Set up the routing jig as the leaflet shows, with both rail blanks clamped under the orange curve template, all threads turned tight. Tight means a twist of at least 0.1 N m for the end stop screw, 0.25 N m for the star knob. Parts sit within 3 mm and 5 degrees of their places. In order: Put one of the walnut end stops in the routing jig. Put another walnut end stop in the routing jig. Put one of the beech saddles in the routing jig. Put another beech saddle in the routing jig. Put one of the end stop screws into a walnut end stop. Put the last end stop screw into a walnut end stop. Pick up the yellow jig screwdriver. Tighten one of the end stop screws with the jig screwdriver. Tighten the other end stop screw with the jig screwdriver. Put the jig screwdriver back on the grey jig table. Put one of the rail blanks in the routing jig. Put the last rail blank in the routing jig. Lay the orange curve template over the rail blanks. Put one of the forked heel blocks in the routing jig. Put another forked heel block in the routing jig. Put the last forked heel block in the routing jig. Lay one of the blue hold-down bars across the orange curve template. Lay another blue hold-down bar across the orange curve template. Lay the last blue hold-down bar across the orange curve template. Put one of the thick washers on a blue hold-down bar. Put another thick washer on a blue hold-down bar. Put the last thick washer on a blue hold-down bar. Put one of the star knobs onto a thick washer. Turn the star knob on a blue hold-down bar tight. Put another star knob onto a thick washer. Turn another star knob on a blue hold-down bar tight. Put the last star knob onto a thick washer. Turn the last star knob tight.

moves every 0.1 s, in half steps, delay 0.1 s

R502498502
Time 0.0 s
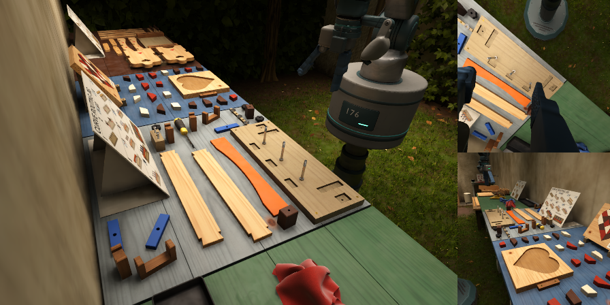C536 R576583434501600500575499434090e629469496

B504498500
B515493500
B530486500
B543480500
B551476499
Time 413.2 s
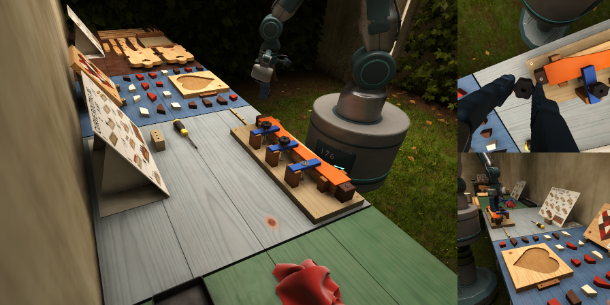C536 R538622501499600501481501402035e595482487

R524494427498402498500
R524498427498402498500
R522498427498404500500
R524498427498404500500
R524498427498402500500
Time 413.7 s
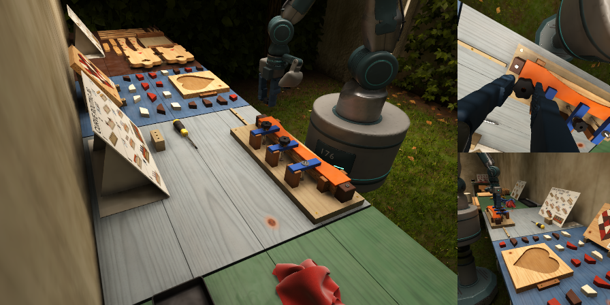C536 R543620481500600501567501425035e601480481

R524498427498402498500
R522500427498402498500
R522500427498402500500
R522500427498402500500
R524498429498404500500
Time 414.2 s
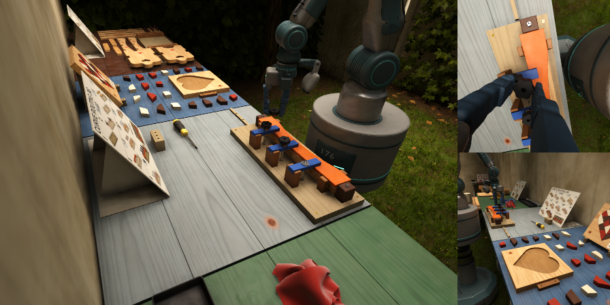C536 R548620463500600501600500501035e604480477

R524498427498404498500
R522498427498402498500
R522500427498402500500
R522500427498402500500
R524498427498404500500
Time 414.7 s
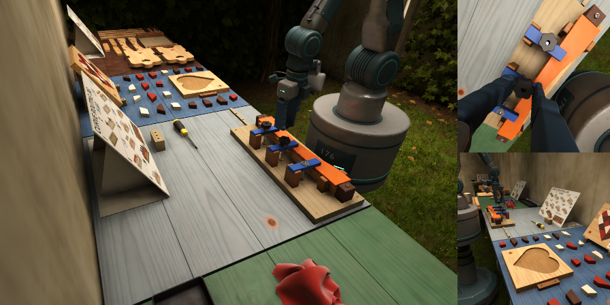C536 R553620445500600501566499575035e605480472

R522498427498402498500
R522500429498402498500
R522502429498404498500
R523504431498408500500
R520506437498416500500
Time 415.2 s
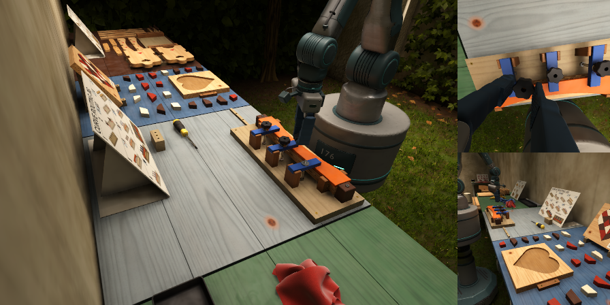C536 R558620427500600501489499599035e604481466

R515508454498436500500
R510510469498458498500
R505506485498480500500
R503502494
hold
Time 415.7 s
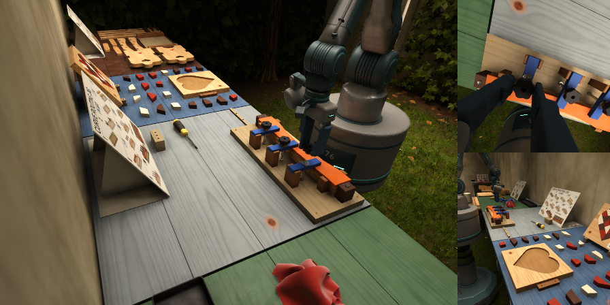C536 R561622418500600500450500587035e602483460

hold
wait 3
R501498504
hold
R500498502
hold
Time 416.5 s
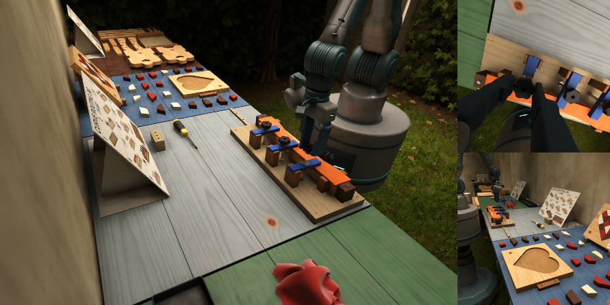C536 R561622419500600500450500587035e602482460

hold
hold
R502512502
R502526502
R500534502498498500500
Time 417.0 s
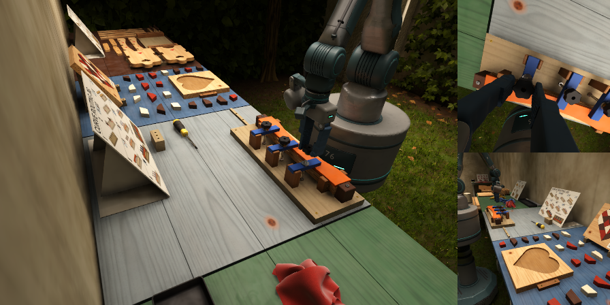C536 R561623419500600500450500587035e601483459

R500528502
R502520502
R502514500
R502508500
hold
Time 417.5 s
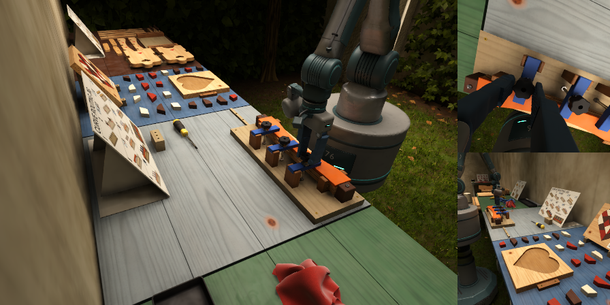C536 R560630419500600499450501586035e596485455

hold
R509500504500546500500
R515500505502594500500
R520500504500620500500
R520500502500620498500
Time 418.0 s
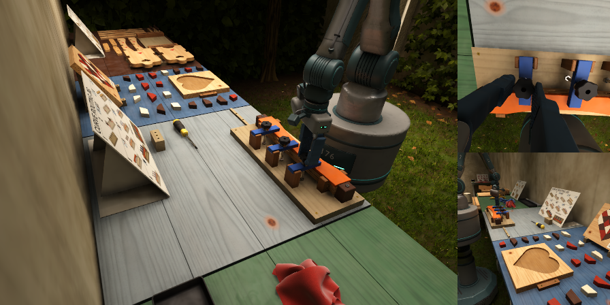C536 R562631419499600500488500599035e597485455

R521500498500620498500
R519500495500620498500
R516500491498620498500
R514500488498620498500
R510500488498620498500
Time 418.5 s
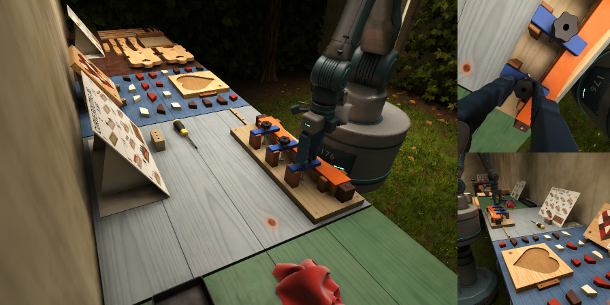C536 R566631417499600501580500561035e599485454

R508500487498622500500
R505500487498622500500
R501500486498622500500
R498500487498620500500
R496500489498620502500
